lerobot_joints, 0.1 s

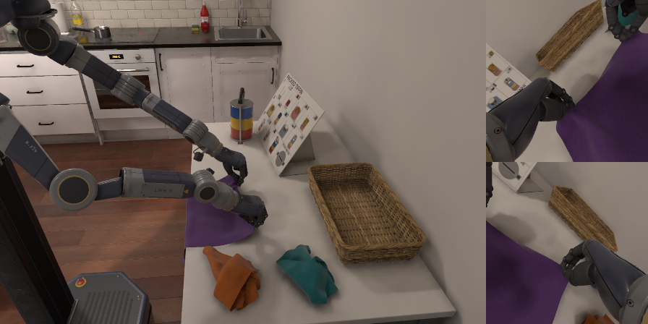R joints 11 45 -46 35 30 -27 3, 697 -131 884, 15 4 -99, 96 22 15, 0, tips 16 49 121, 23 56 124, 6 55 124, -10 43 56, -22 42 51. L joints 17 48 -77 44 21 -25 39, 667 88 877, 17 -4 -98, -96 22 -18, 0, tips 16 -61 116, 24 -50 124, 5 -41 118, -10 -43 56, -22 -42 51. Torso joints 746. Base. Camera 604 -872 1604, 7 83 -55, 100 -8 0
{"right_j1.pos": 11.0, "right_j2.pos": 45.3, "right_j3.pos": -46.4, "right_j4.pos": 35.0, "right_j5.pos": 30.3, "right_j6.pos": -26.7, "right_j7.pos": 3.3, "right_grip.pos": 0, "right_thumb_x.pos": 16.4, "right_thumb_y.pos": 48.5, "right_thumb_z.pos": 120.9, "right_index_x.pos": 23.4, "right_index_y.pos": 55.5, "right_index_z.pos": 124.1, "right_middle_x.pos": 5.7, "right_middle_y.pos": 55.1, "right_middle_z.pos": 124.1, "right_ring_x.pos": -10.0, "right_ring_y.pos": 43.4, "right_ring_z.pos": 55.8, "right_little_x.pos": -21.6, "right_little_y.pos": 41.9, "right_little_z.pos": 50.6, "left_j1.pos": 16.8, "left_j2.pos": 47.7, "left_j3.pos": -77.0, "left_j4.pos": 43.9, "left_j5.pos": 20.9, "left_j6.pos": -24.9, "left_j7.pos": 39.1, "left_grip.pos": 0, "left_thumb_x.pos": 15.8, "left_thumb_y.pos": -60.7, "left_thumb_z.pos": 115.9, "left_index_x.pos": 24.0, "left_index_y.pos": -49.8, "left_index_z.pos": 124.0, "left_middle_x.pos": 5.0, "left_middle_y.pos": -40.5, "left_middle_z.pos": 118.1, "left_ring_x.pos": -10.1, "left_ring_y.pos": -43.4, "left_ring_z.pos": 55.8, "left_little_x.pos": -21.8, "left_little_y.pos": -41.7, "left_little_z.pos": 50.8, "t1.pos": 746.3, "forward.pos": 0.0, "left.pos": 0.0, "turn_left.pos": 0.0}

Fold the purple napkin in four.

{"right_j1.pos": 7.2, "right_j2.pos": 48.6, "right_j3.pos": -45.6, "right_j4.pos": 26.1, "right_j5.pos": 35.8, "right_j6.pos": -23.0, "right_j7.pos": -1.2, "right_grip.pos": 0, "right_thumb_x.pos": 16.6, "right_thumb_y.pos": 57.7, "right_thumb_z.pos": 116.7, "right_index_x.pos": 22.0, "right_index_y.pos": 49.2, "right_index_z.pos": 121.6, "right_middle_x.pos": 6.0, "right_middle_y.pos": 49.8, "right_middle_z.pos": 121.0, "right_ring_x.pos": -10.3, "right_ring_y.pos": 42.8, "right_ring_z.pos": 56.3, "right_little_x.pos": -21.2, "right_little_y.pos": 41.9, "right_little_z.pos": 50.6, "left_j1.pos": 13.0, "left_j2.pos": 49.8, "left_j3.pos": -77.1, "left_j4.pos": 37.4, "left_j5.pos": 26.5, "left_j6.pos": -22.4, "left_j7.pos": 36.4, "left_grip.pos": 0, "left_thumb_x.pos": 19.3, "left_thumb_y.pos": -72.3, "left_thumb_z.pos": 108.3, "left_index_x.pos": 19.4, "left_index_y.pos": -36.6, "left_index_z.pos": 116.9, "left_middle_x.pos": 4.9, "left_middle_y.pos": -39.0, "left_middle_z.pos": 116.9, "left_ring_x.pos": -10.4, "left_ring_y.pos": -43.0, "left_ring_z.pos": 55.9, "left_little_x.pos": -21.4, "left_little_y.pos": -41.6, "left_little_z.pos": 51.1, "t1.pos": 746.4, "forward.pos": -0.2, "left.pos": 0.0, "turn_left.pos": 0.0}
